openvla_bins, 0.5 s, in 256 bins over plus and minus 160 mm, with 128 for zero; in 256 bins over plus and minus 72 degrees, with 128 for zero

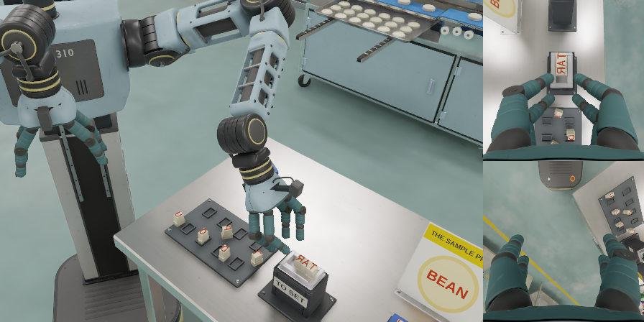R -307 -6 788, -2 77 63, 97 -15 21, 112, tips 19 -66 131, 19 66 131, -19 66 131, -19 -66 131. L 81 148 869, 36 89 29, -66 46 -59, 27, tips 19 22 131, 19 -22 131, -19 -22 131, -19 22 131. Base. Camera 813, 2 -78 -63

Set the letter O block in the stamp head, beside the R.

128 128 128 128 128 128 255 128 128 128 128 128 128 128 128 128 128 128 128 40 124 206 128 128 128 62 128 128 128 128 128 128 128 128 128 128 128 128 128 128 128
